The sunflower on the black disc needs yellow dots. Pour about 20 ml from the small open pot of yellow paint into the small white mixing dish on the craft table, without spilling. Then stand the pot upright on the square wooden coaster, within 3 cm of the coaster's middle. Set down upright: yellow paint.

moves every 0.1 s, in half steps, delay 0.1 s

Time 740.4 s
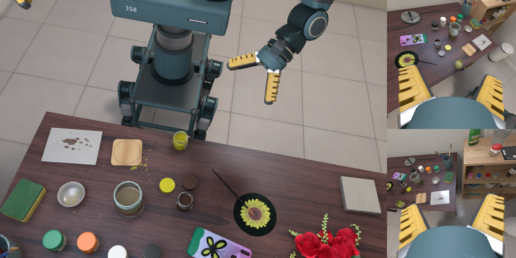C559 R403623399500562421400500500087e422532492 L547647372440564452433493574087e583543438

hold
L496504502
L489510505500500500496
L479518509502498496500
L473524509505494491497
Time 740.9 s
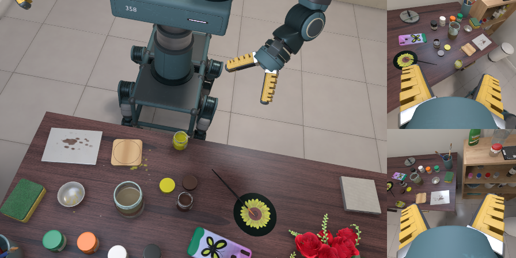C559 R403623399500562422400500500087e422532492 L546648373440564452433493574083e583544438

L471524512510492487500
L473522511516492480500
L475522511519492477500
L477520509521490475496
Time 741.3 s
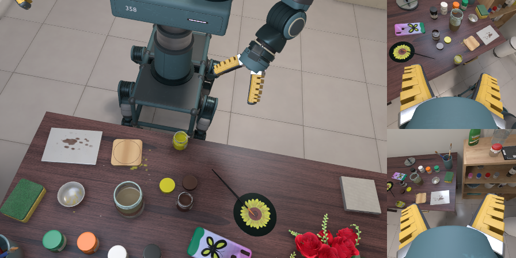C559 R403623399500562422400500500087e422532492 L540654375451574455428495570081e580544435

L477522509525490475500
L481520506523488475497e506514483
L481522506523486475500e511520476
L477524511523488477496e494520468
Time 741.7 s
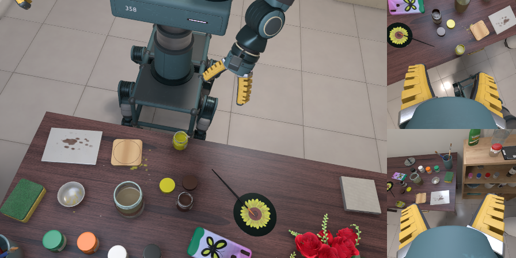C559 R403623399500562421400500500087e422532492 L535658376470589466422497562075e577544432

L471528510520486483500e469514463
L467532508513484488500
L472530505503484494500e446506470
L480522502494488501500e458502483
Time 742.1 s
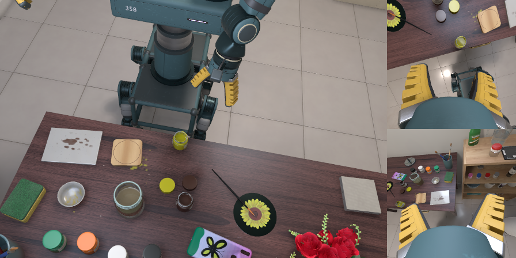C559 R403623398500562422400500500087e422532492 L528665378483595475415499553072e571548425

L487518506491492505500
L487516508491492507497e510516485
L486520504485490510500e545536476
L484522500477490511500e571558469
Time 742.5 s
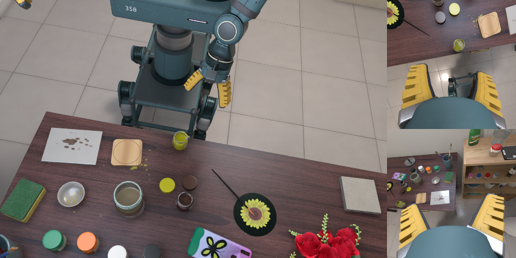C559 R403623399500562421400500500087e422532492 L525669379482593467412500547072e567550421

L482522498471490514500e574572465
L482520498468490516500e564578464
L481520496468490516500
L481520496467490514500
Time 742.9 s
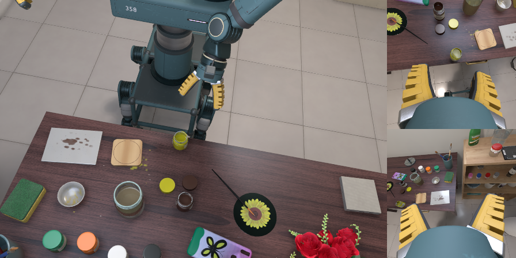C559 R403623399500562421400500500087e422532492 L521674379477581447408500540070e581564414

L483522496467490512500
L484526498469492512500
L485526494473492509500
L485528492479492507500
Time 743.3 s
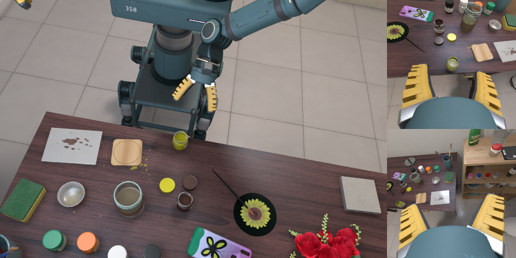C559 R403623399500562422400500500087e422532492 L517679378474565428406500534070e587583405

L484536488486496504500
L484546484492498503500
L486544482
L490534483
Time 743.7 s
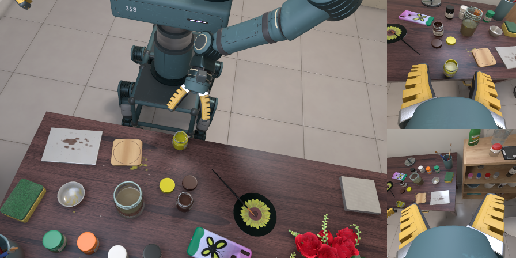C559 R403623399500562422400500500087e422532492 L514687375475557422405499530070e585599399

L495518491
L500506498
hold
hold
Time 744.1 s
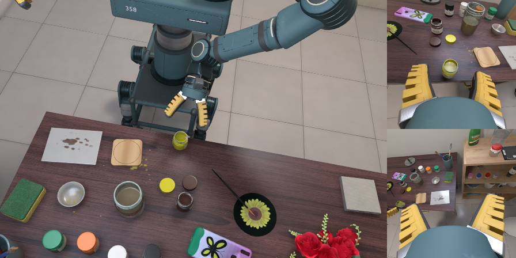C559 R403623399500562421400500500087e422532492 L513691373475557421405500530070e584604397

hold
L498508496
L497516490
L494528483500500498500
L493536477
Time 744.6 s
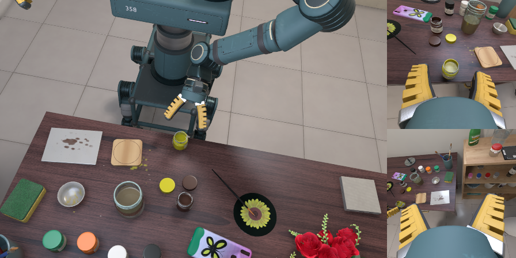C559 R403623399500562422400500500087e422532492 L513693372475557422405500530070e583605397

L491540473
L491538473502500500500
L494526481
L496516486
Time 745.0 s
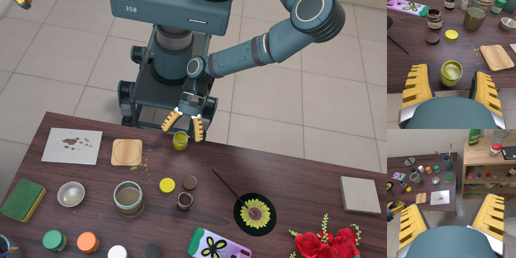C559 R403623398500562422400500500087e422532492 L511701366476557422405500530070e581612395

L497508492
hold
hold
L500498502500500500460
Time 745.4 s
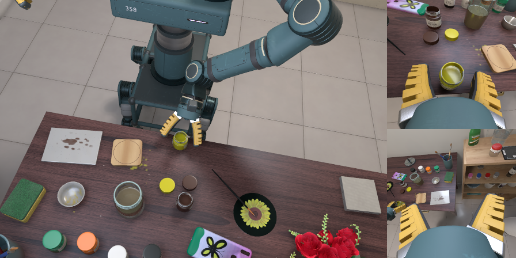C559 R403623399500562422400500500087e422532492 L510703365475557422405500530070e580614395

L500498500500500500460
L500500500500500500460
L500500500500500500460
L500500500500500500460
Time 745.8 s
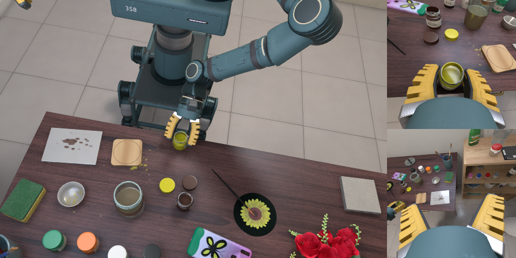C559 R403623399500562421400500500087e422532492 L510703365475557422405500530041e580614395

L500502500500500500490
L500502500500500500490
L502502500500500500490
hold
hold
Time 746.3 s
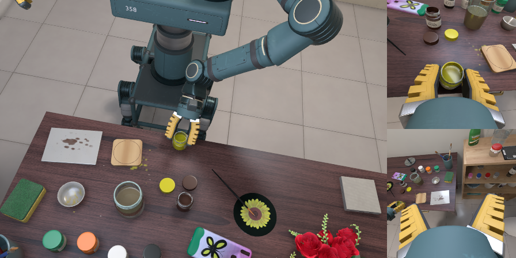C559 R403623399500562421400500500087e422532492 L510703365475557422405500530040e580614395

L500502498500500500490
L500502498500500500490
L500502500500500500490
L500502500500500500490
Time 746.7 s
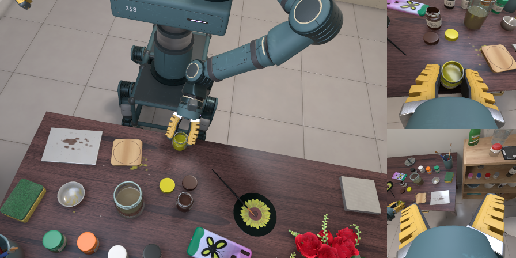C559 R403623399500562421400500500087e422532492 L511703365475557422405500530038e580613395

L500502500500500500490
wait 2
L500494500
L498482498
L493462495e490462499
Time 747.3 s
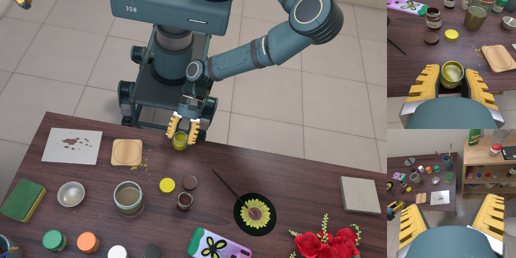C559 R403623398500562422400500500087e422532492 L511702365475557422405500530037e581613395

L487450492e488450499
L478446487
L469452480
L456464471500508500500
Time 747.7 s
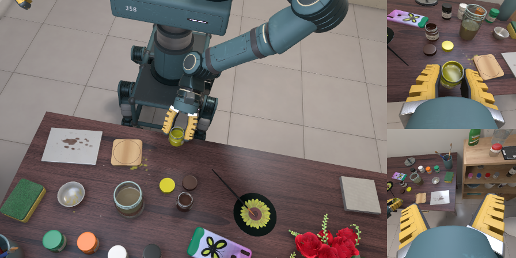C559 R403623399500562421400500500087e422532492 L507691362475557422405500530037e578604395

L441474465500516500500
L439488465500524500500
L440494467500530500500
L442498467500534500500
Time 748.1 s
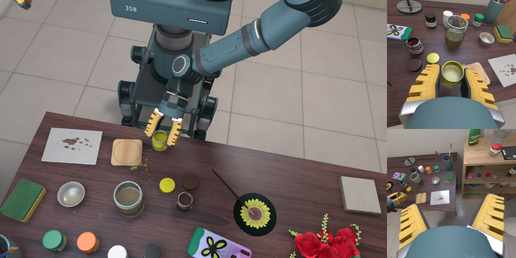C559 R403623399500562422400500500087e422532492 L495687355465557426410501543037e572599394

L446500468500536500500
L448500470500536502500
L446500470500536500500
L446500468502536498500
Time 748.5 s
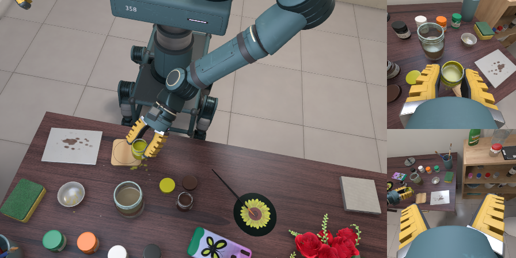C559 R403623399500562422400500500087e422532492 L482686348447557438424500565037e569600393

L446500468501534494500
L448500472501532488500
L451502476502528482500
L453500476501526478500
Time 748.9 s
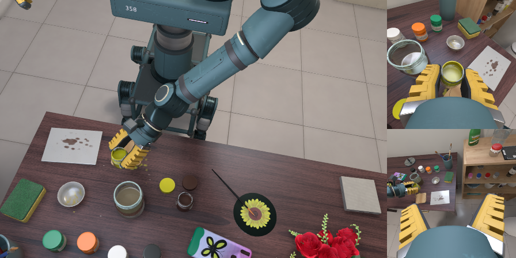C559 R403623398500562422400500500087e422532492 L470687341437562453444504582037e560601391

L453498476499526476500
L453500478497526476500
L453502478497524476500
L452502474495524474500
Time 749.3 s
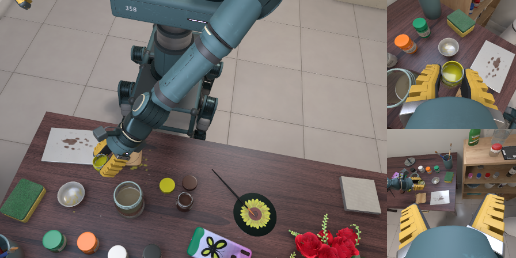C559 R403623399500562422400500500087e422532492 L460687336441573465463513592037e541595391

L452504470493522473500
L453508465493516473500
L459510463491512475500
L469514459491506479500
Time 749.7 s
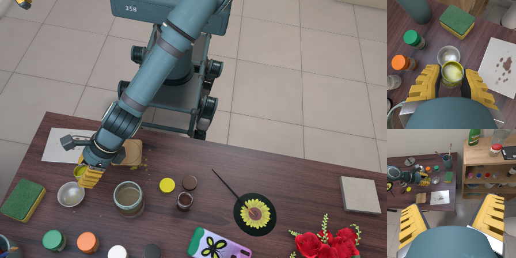C559 R403623399500562422400500500087e422532492 L450688329451582470480523595037e519597395

L479516458494502485500
L490514465
L499512478498500498500
L505506489
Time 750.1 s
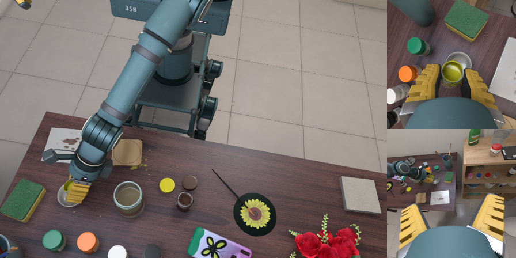C559 R403623398500562422400500500087e422532492 L446692321459585468485528595037e508608398

hold
hold
L500500500
hold
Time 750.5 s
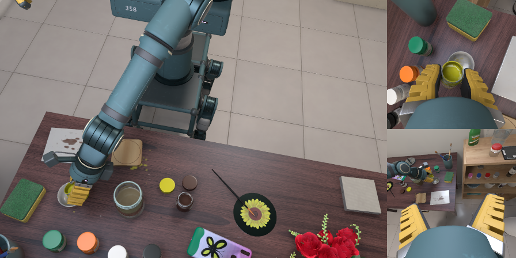C559 R403623399500562422400500500087e422532492 L446692320459585468485528595037e508610398

hold
hold
L500500498499504492500
L498500498496508484500
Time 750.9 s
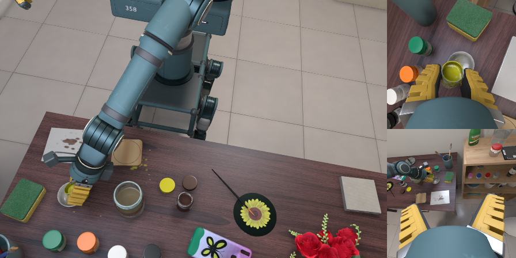C559 R403623398500562422400500500087e422532492 L446692320459585468485529595037e508610398

L496500498491512477500
L498500498489514473500
L498500498486514471500
L498498496484514472500
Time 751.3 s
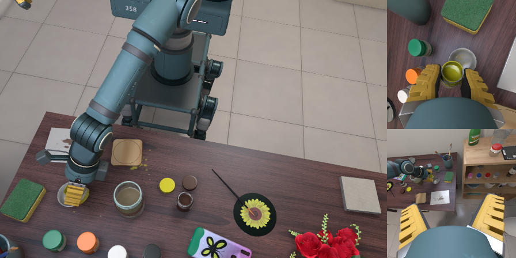C559 R403623399500562422400500500087e422532492 L446692320472589465500536593037e502612400

L496502498484514472500
L496502498484514472500
L496504498484514472500
L496504498482516472500
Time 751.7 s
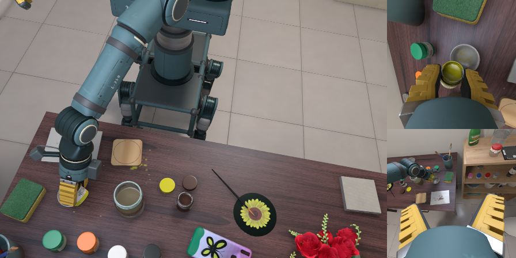C559 R403623399500562422400500500087e422532492 L445693319487589457519545587037e495616405

L496506500483516474500
L496504500481514474500
L496502500481514474500
L494500501481514474500
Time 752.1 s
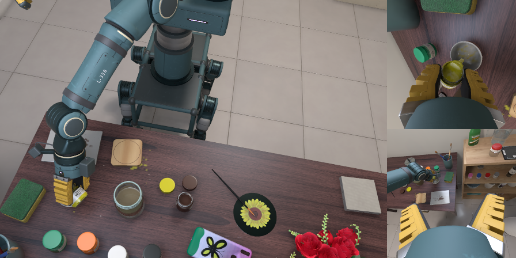C559 R403623398500562422400500500087e422532492 L444694319499584446538550578037e489619409

L496498500481512478500
L496498500484510484500
L496498500488508487500
L498498500491506491500
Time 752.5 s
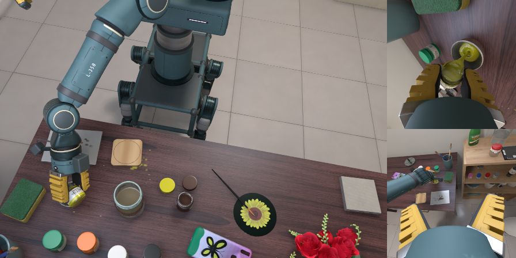C559 R403623399500562421400500500087e422532492 L443693319506576436553552567037e484621414

L498498502495504495500
L500500502
hold
hold
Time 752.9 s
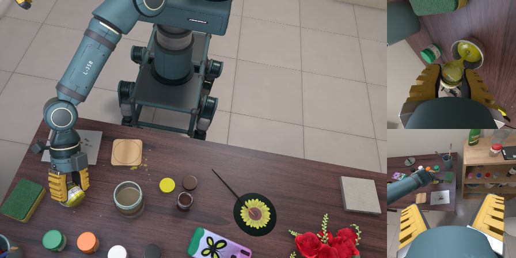C559 R403623399500562421400500500087e422532492 L443693319507574433556552564037e482621415

hold
hold
hold
hold
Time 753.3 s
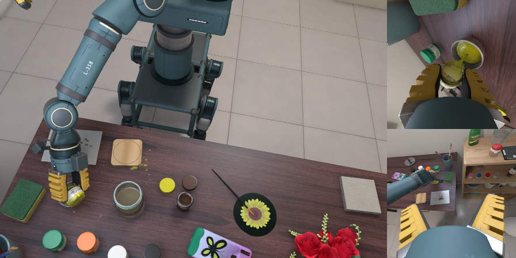C559 R403623399500562421400500500087e422532492 L443693319507574433556552564037e482621415

hold
hold
hold
hold
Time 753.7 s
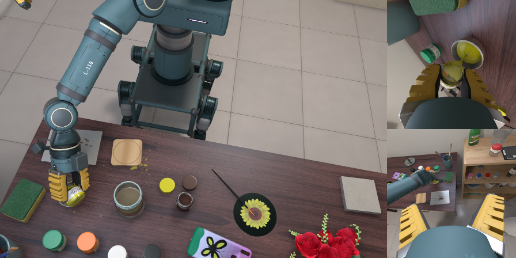C559 R403623399500562422400500500087e422532492 L443693319507574433556552564037e482621415

L502502500505496505500
L502502500512492513500
L504502498516490518500
L504500498519488520500
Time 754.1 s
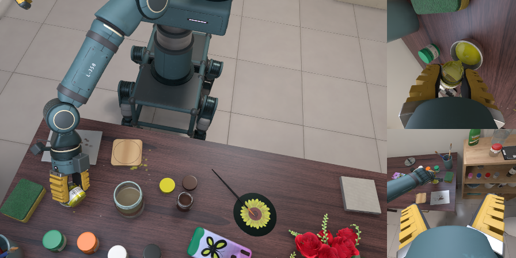C559 R403623399500562422400500500087e422532492 L443694319505578438550552569037e484621414

L506500499519486522500
L504498500519486524500
L504496500517486526500
L504494500517486526500
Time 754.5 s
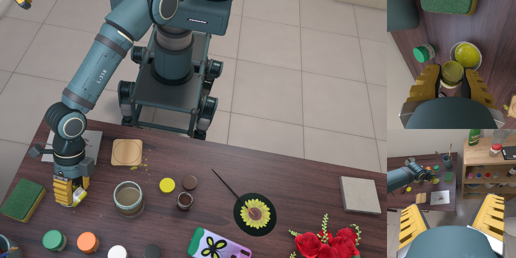C559 R403623399500562421400500500087e422532492 L444693319497586450533549581037e489620409

L504494502517486524500
L504494500515486526500
L502498502515486526500e532484480
L502498502515486526500
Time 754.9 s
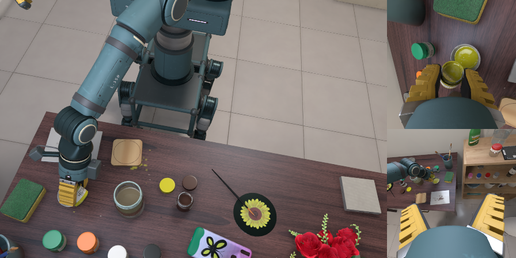C559 R403623399500562421400500500087e422532492 L445692319484590459515543589037e495616405

L502498502513486527500
L502500504513488527500
L502500502511490523500
L502500500506492515500
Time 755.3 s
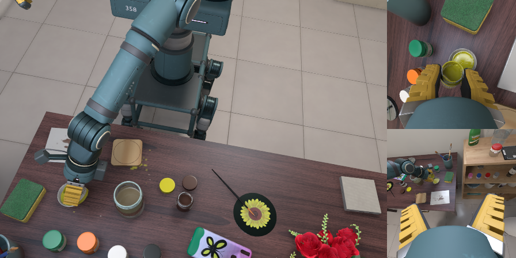C559 R403623399500562421400500500087e422532492 L446692320470589466498535594037e502613401

L500500500503496508500
hold
hold
hold
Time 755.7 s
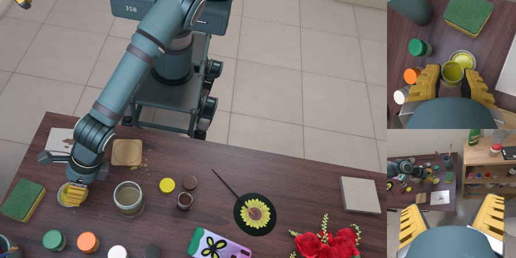C559 R403623399500562421400500500087e422532492 L446692320466588467493533594037e504612399

hold
hold
hold
hold
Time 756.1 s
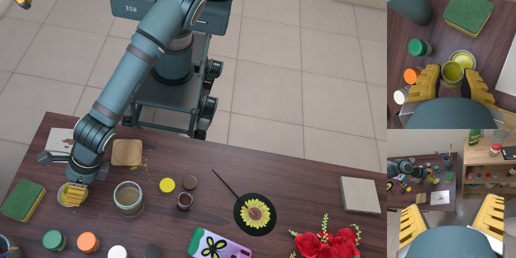C559 R403623399500562422400500500087e422532492 L446692320466588467493533594037e504612399

hold
hold
L505498507500498502500
L512498517
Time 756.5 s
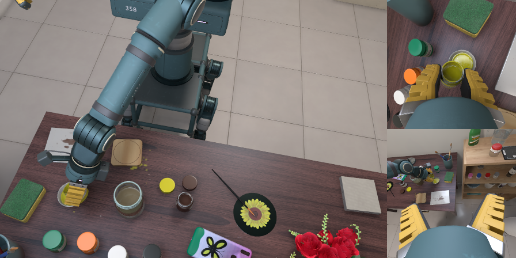C559 R403623398500562422400500500087e422532492 L446692320466588467493533594037e504612399

L517498526501494506500
L522498530503488512500
L524496529506482517500
L523496527508478519500
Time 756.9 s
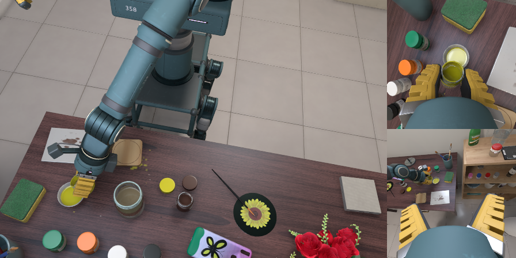C559 R403623399500562421400500500087e422532492 L450692325462586466485531594037e507602399

L523496525507478521500
L523498525505476524500
L523498525503474524500
L523498525503474522500
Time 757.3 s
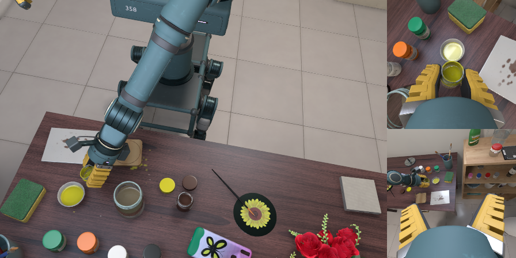C559 R403623399500562421400500500087e422532492 L455691331455581462464522590037e516594397

L523498527503474522500
L521500528501474522500
L523500527499474522500
L524500529497474523500e553506488
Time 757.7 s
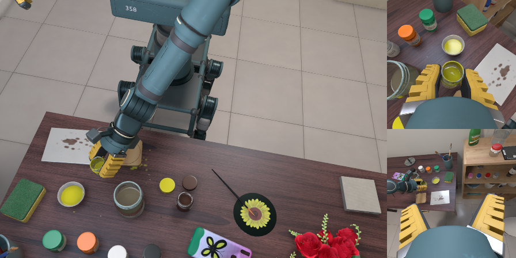C559 R403623399500562421400500500087e422532492 L460691338450573453443514581037e526591395

L524500529497476523500e551512488
L522502530497476523500e543518489
L522502532494474521500
L522504534494472517500
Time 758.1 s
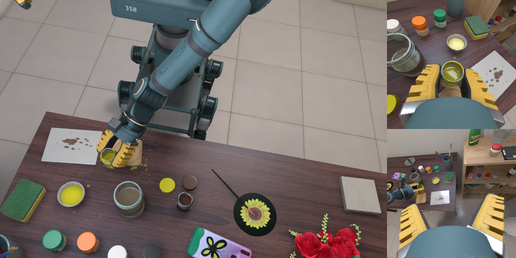C559 R403623398500562421400500500087e422532492 L465690344449563441427504568037e537593392

L522506536495474511500
L525512537498478504500
L522520536498486502500
L520530532500492500500
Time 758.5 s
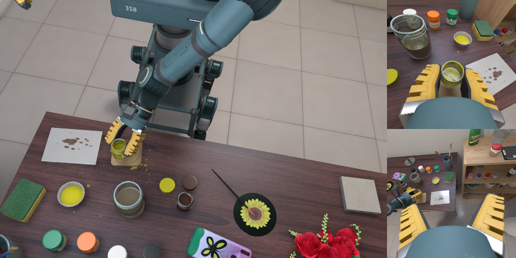C559 R403623399500562421400500500087e422532492 L470692352456557431415501553037e541595391

L513534525
L508534513500500500500
L503526506
L500518502
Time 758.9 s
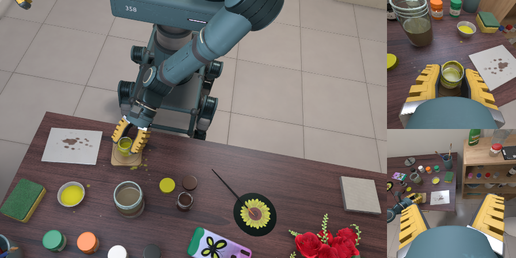C559 R403623399500562422400500500087e422532492 L473699357458557430414501552037e541601390

L500508500e492502501
Le494498501
hold
hold
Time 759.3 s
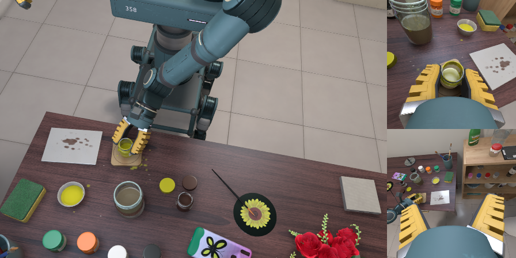C559 R403623399500562421400500500087e422532492 L473701357458557429414501552037e541603390

hold
hold
hold
L500504500500500500540
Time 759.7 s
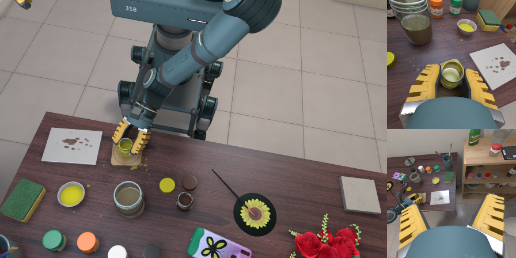C559 R403623399500562421400500500087e422532492 L473701357458557429414501552037e541603390

hold
hold
hold
hold
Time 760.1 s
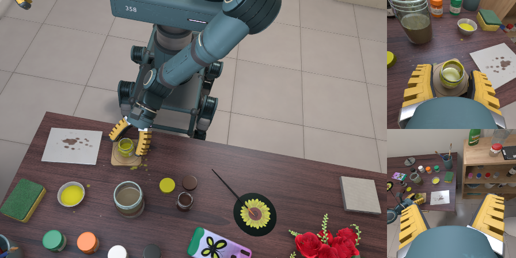C559 R403623398500562422400500500087e422532492 L473701357458557429414500552070e541603390

hold
hold
L502494504
L507484511
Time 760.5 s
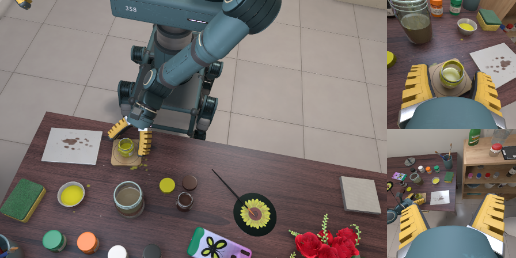C559 R403623398500562422400500500087e422532492 L473701357458557429414501552071e541603390

L513468521
L520452528
L525438537
L526428545e521428520
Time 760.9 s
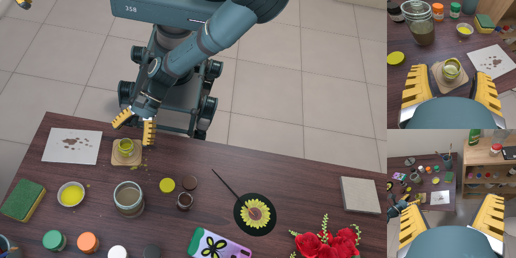C559 R403623398500562422400500500087e422532492 L476693362458557429414501552071e544597391

L523428543
L520438536
L517452526
L512468517
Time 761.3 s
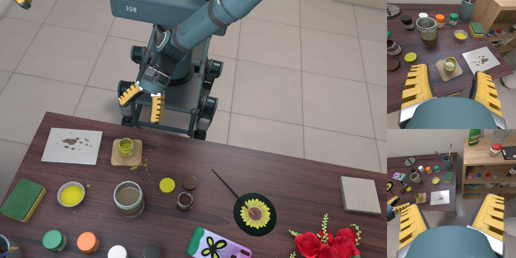C559 R403623399500562421400500500087e422532492 L481678371458557429414501552071e549582395

L505484509
hold
L500500500
hold
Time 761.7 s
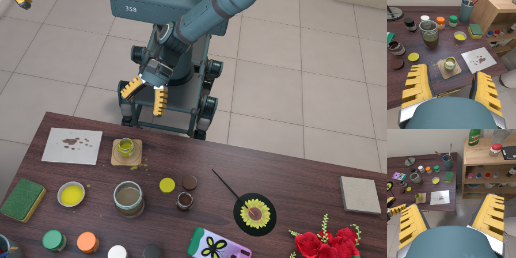C559 R403623399500562422400500500087e422532492 L482675373458557429414501552071e550578397

hold
hold
hold
hold
